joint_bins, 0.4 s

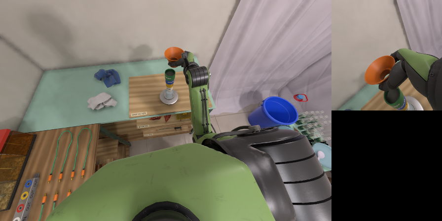R joints 12 6 130 -76 79, 568 -167 323, 69 53 -49, 59 -80 -2, 59, tips 15 9 124, 24 85 125, 7 82 125, -10 43 56. Torso joints 805. Base. Camera 111 -14 719, 43 -10 -90, -22 -98 0

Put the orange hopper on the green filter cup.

111 115 136 137 114 119 128 128 128 128 128 128 128 128 128 128 128 128 128 128 128 128
